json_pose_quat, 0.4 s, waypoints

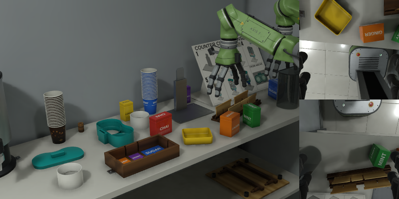R 376 -83 222, 1 0 -100, 0 100 0, 126, tips 18 -74 147, 18 74 147, -18 74 147, -18 -74 147. L 390 233 223, 0 0 -100, 0 -100 0, 126, tips 18 74 147, 18 -74 147, -18 -74 147, -18 74 147. Base. Camera -530 1336 718, 73 -59 -35, -64 -77 -4
{"right": {"position": [0.376, -0.083, 0.222], "rotation": [0.003, 0.000, 1.000, 0.001], "gripper": 0.126, "thumb": [0.018, -0.074, 0.147], "index": [0.018, 0.074, 0.147], "middle": [-0.018, 0.074, 0.147], "ring": [-0.018, -0.074, 0.147]}, "left": {"position": [0.390, 0.233, 0.223], "rotation": [0.002, -1.000, 0.000, -0.002], "gripper": 0.126, "thumb": [0.018, 0.074, 0.147], "index": [0.018, -0.074, 0.147], "middle": [-0.018, -0.074, 0.147], "ring": [-0.018, 0.074, 0.147]}, "base": [0.000, 0.000, 0.000]}

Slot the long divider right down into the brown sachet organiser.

{"right": {"position": [0.382, -0.080, 0.220], "rotation": [-0.001, 0.000, 1.000, -0.001]}, "left": {"position": [0.396, 0.236, 0.219], "rotation": [0.000, -1.000, 0.000, 0.001]}, "base": [0.069, 0.032, -0.064]}
